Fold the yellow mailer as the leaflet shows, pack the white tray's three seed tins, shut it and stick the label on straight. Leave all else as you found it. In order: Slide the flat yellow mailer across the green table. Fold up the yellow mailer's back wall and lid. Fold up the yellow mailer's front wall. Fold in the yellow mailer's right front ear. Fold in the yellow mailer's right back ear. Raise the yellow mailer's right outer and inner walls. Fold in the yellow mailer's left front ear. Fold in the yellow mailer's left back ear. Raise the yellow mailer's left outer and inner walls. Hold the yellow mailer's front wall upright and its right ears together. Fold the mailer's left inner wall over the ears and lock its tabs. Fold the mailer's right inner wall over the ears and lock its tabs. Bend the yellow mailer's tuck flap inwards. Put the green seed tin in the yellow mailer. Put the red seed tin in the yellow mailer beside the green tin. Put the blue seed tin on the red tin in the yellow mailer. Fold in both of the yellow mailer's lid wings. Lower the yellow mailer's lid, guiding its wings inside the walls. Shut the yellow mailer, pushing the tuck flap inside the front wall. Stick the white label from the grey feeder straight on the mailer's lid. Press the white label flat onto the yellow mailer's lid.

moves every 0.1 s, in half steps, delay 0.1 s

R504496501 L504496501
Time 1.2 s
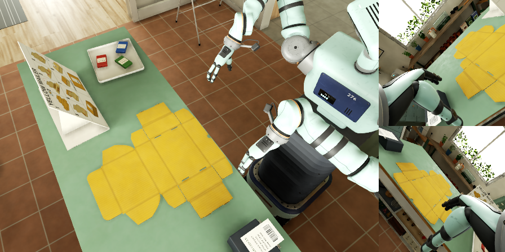C555 R527683438500600500422500438081t513490603i518589604m503590605e585617512 L546681343500600500578500562081t513510603i518411604m503410605e622649310

B501497499
L502498499 B504490498
R500498502 B508480496
L495500505 B512470494
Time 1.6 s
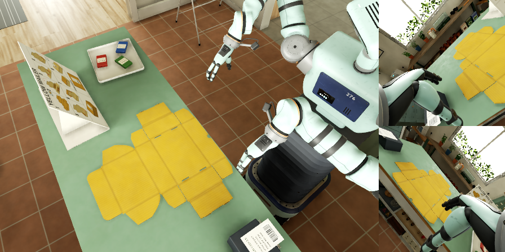C555 R525682441500600500421500438081t513490603i518589604m503590605e581617515 L543681345500600500579500562081t513510603i518411604m503410605e617649313

B515462493
B518455491
B520448490
B521443489
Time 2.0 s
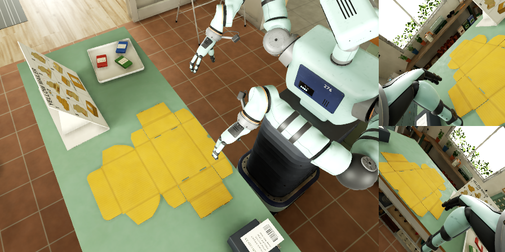C555 R506683456500600500420500440081t513490603i518589604m503590605e566618528 L521681360500600500580500560081t513510603i518411604m503410605e595649325

B523440488
B523439488
B523440488
B523442489
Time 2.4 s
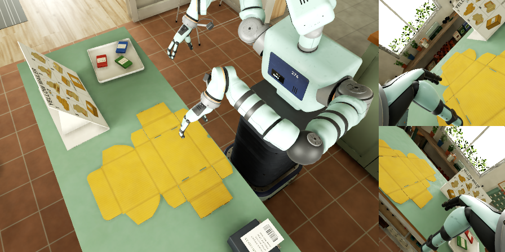C555 R482683477500600500418500443081t513490603i518589604m503590605e545618546 L494681380501600500582500557081t513510603i518411604m503410605e567649342

B521445490
B519451490
B516458491
B513466493
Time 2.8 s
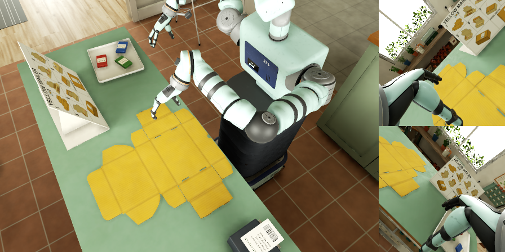C555 R463683494501600500416500446081t513490603i518589604m503590605e529617561 L472681397501600500584500554081t513510603i518411604m503410605e545649356

B510475495
B506485497
hold
hold
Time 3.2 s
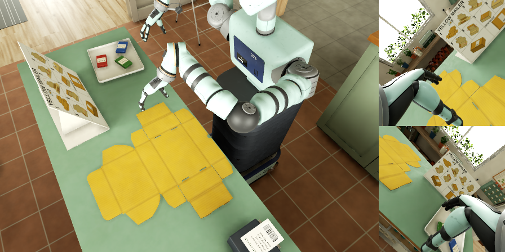C555 R457683500501600500415500447081t513490603i518589604m503590605e524617566 L465681403501600500585500553081t513510603i518411604m503410605e538649361

hold
hold
hold
hold
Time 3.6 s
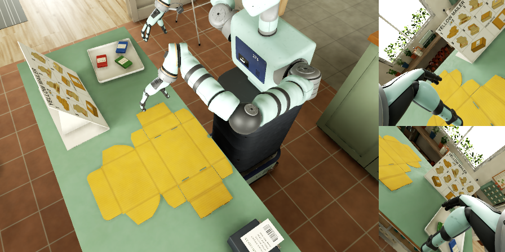C555 R458683499500600500415500447081t513490603i518589604m503590605e523618566 L466681402500600500585500553081t513510603i518411604m503410605e537649362

hold
hold
hold
hold
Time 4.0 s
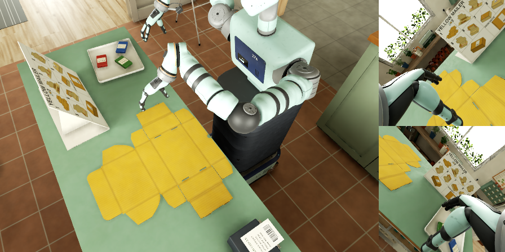C555 R458683499500600500415500447081t513490603i518589604m503590605e523617566 L466681402500600500585500553081t513510603i518411604m503410605e537649361

R502496500 L502496500
R504484501e499484498 L504484501e505474503
R506468501500500502500e501462496 L506466501500500502500e515444508
R508454502e499448498 L508450502e518430512
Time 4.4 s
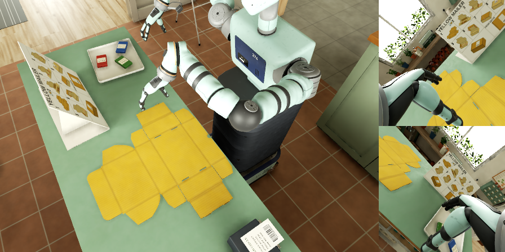C555 R458680499500600500415500447081t513490603i518589604m503590605e524614566 L466677403500600500585500553081t513510603i518411604m503410605e539642362

R508444502e496448501 L508444500e517430514
R504448501e491454502 L504448499e513440513
R500458500e489458503 L500458498e509452513
R500460500e489460503 L499462498e509456513
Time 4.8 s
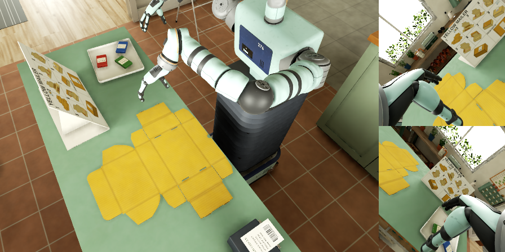C555 R458669500500600500415500447081t513490603i518589604m503590605e524603566 L467666403500600499585501553081t513510603i518411604m503410605e542628365

R500458498e489458503 L500460498e509456513
R502458499e489458502 L504460499e510456511
R504462499e487460501 L504462499e507458512
R502468499500500500500e485462503 L502470499500500500500e505462512
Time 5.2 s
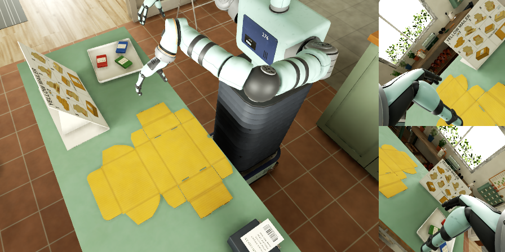C555 R458660499500600500415500447081t513490603i518589604m503590605e522594567 L466658403500600500585500553081t513510603i518411604m503410605e545618368

R500480498e484470500 L500484498e502474509
R500494498e488486499 Le501490504
Re496498499
R502496499500500500500
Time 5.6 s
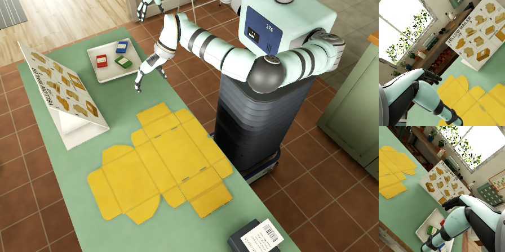C555 R458659499500600500415500447081t513490603i518589604m503590605e520589567 L466657403500600500585500553081t513510603i518411604m503410605e545614369

L502494499500500500500
L504494499
R503506488498496500500 L513506487502502500500
R498530465497488497500 L533530458503508503500
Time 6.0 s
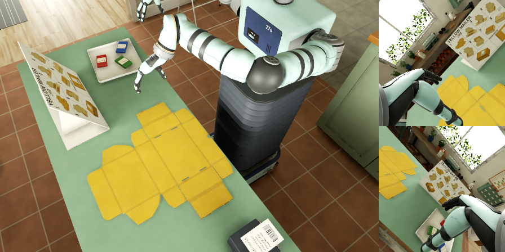C555 R458659498500600500416500446081t513490603i518589604m503590605e519590567 L467658401500600500585500553081t513510603i518411604m503410605e546615367

R493550445495480497500 L544550437505512505500
R491556436495478497500 L546558429507514504500
R490554440495480497500e389686533 L545558431507514504500
R488552446493482496500e403714520 L549556434505512503500
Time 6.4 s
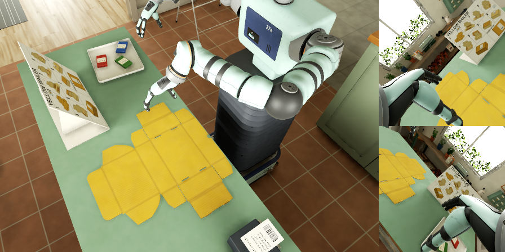C555 R455672485505600497425501434081t513490603i518589604m503590605e497616571 L476671387497600505590501544081t513510603i518411604m503410605e560626352

R491552444492480498500e424672482 L548554436505512503500
R496554439494478499500 L549554434505514503500
R495554437495478497500 L549556432507514504500
R493554437493478496500 L548556429507512504500
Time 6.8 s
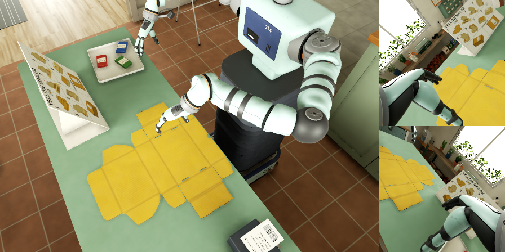C555 R453685473509599493437500422081t513490603i518589604m503590605e484646565 L486683373494599510594502535081t513510603i518411604m503410605e577636342

R492554438493478496500 L548556429505512503500
R491554442495480497500 L547556433505514503500
R491554444494480499500 L546556435507514506500
R491554442492478498500 L547556433507512506500
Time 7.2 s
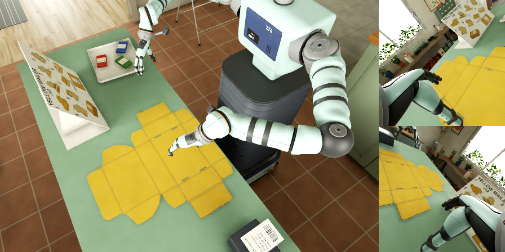C555 R451697459514599490451498413081t513490603i518589604m503590605e479662553 L496697357492599515597504525081t513510603i518411604m503410605e593642338

R491554442493480496500 L547556433505512503500
R489554442495480497500 L547558433505512503500
R487554441494480499500 L547558433505512505500
R489556442492480498500 L545556433505514505500
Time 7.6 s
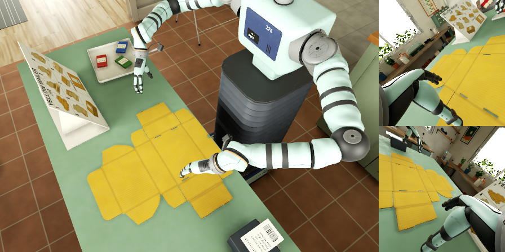C555 R448710445519598489465496406081t513490603i518589604m503590605e477674539 L506710342491597520599506516081t513510603i518411604m503410605e603647338

R489554444492480498500 L545556433505514503500
R489554444493480496500 L547556433505514503500
R490542454494484499500 L539544450503512505500
R494520480 L520520476
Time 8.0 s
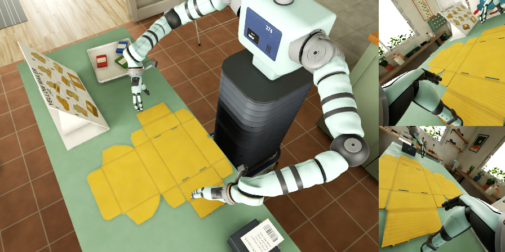C555 R446722433524596487480492402081t513490603i518589604m503590605e477681524 L515722328490596525599509506081t513510603i518411604m503410605e607657340

R498502500
hold
R501496506500500500500 L501496504500500500500
hold
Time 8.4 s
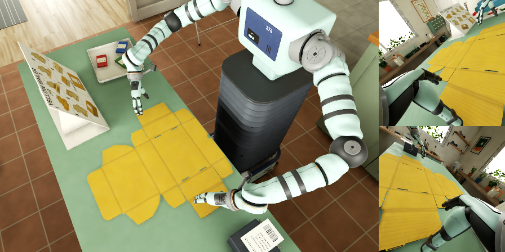C555 R446723432523596487480492402081t513490603i518589604m503590605e477681523 L516723328490596525599509506081t513510603i518411604m503410605e608658340

L500498502
hold
hold
R501494504 L501492504
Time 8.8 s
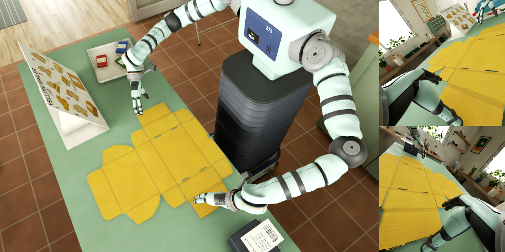C555 R446723432523596487480492402081t513490603i518589604m503590605e477681523 L516723327490596526599509506081t513510603i518411604m503410605e608658340

hold
hold
hold
R502496500 Lt502499500i500499500
Lt523485502i501495498m500495499
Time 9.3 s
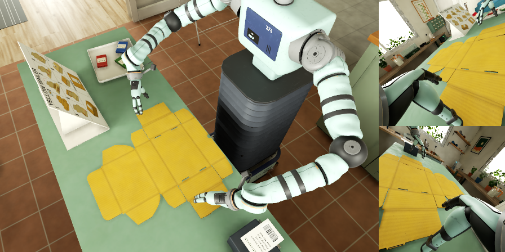C555 R446723433523596487480492402081t513490603i518589604m503590605e477681523 L516723328490596526599509506081t513510603i518411604m503410605e608658340

Lt545460494i502481490m500484497
Lt548436477i504473482m500474491
Lt523423462i504476482m500469483
Lt494435463m500477484
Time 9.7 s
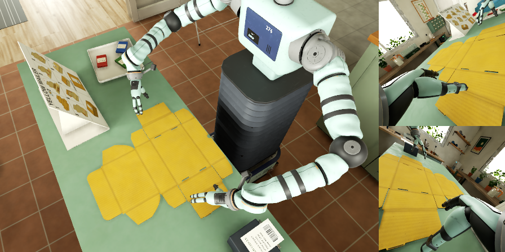C555 R446722433523596487480492402081t513490603i518589604m503590605e477681523 L516723328490596526599509506054t566453587i521387590m503385597e608658340

Lt482460476m500487490
Lt483483491m500494495
Lt491495499i500499498
Rt502501500i500501500 Lt495498500i500499498
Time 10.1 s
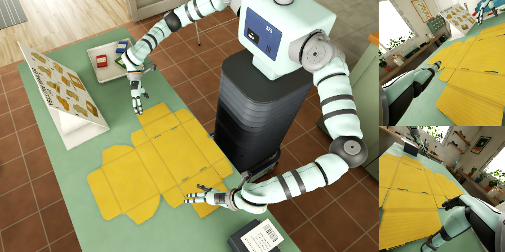C555 R446722432523596487480492402081t513490603i518589604m503590605e477681523 L516723328490596526599509506025t549414563i522381584m503371586e608658340

Rt523515502i501505498m500505499 Li500498497
Rt545540494i502519490m500516497
Rt548564477i504527482m500525492
Rt523577462i504524482m500531484
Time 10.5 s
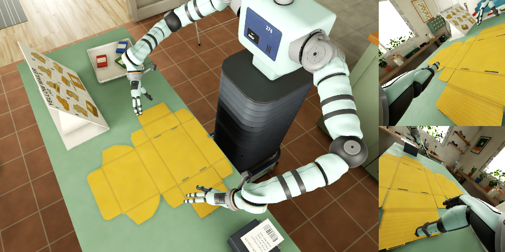C555 R446722432523596487480492402070t555522600i520605596m503604603e477681523 L516723328490596526599509506025t546413563i522380581m503371586e608658340

Rt494565463m500520487
hold
Rt483518490i500502497m500507493
Rt491505499m500505496
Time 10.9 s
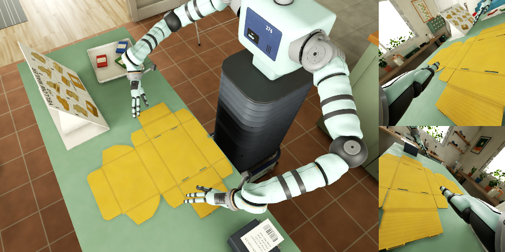C555 R446722432523596487480492402024t551585563i522618584m503625589e477681523 L516723328490596526599509506025t546413563i522380581m503371586e608658340

R501508502t495502500i500502497m500504496 L501506502
R503532505 L501532504
R503550505m500501498 L503550505
R501552504m500501498 L503552505
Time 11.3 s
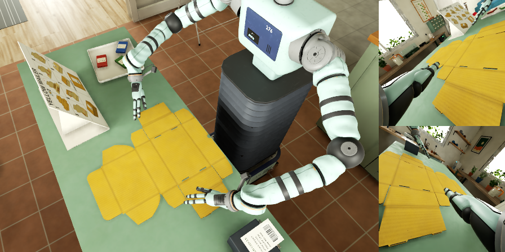C555 R446729433523596487480492402024t546587563i522620581m503627588e479684522 L516729328490596526599509506025t546413563i522380581m503371586e606663341

R503548503 L501546504
R503544503 L501542504
R501536504 L503538503e484522508
R501530502 L503530503e486516509
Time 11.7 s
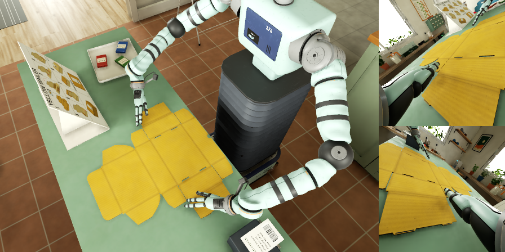C555 R446740433523596487480492402024t546587563i522620581m503627589e481688520 L516740329490596526599509506025t546413563i522380581m503371586e604669344

R501522502 L501520502e488516507
R503512503500500500500 L501510502m500500499e493510504
Le494506501
Rm499500500 Lm500503503
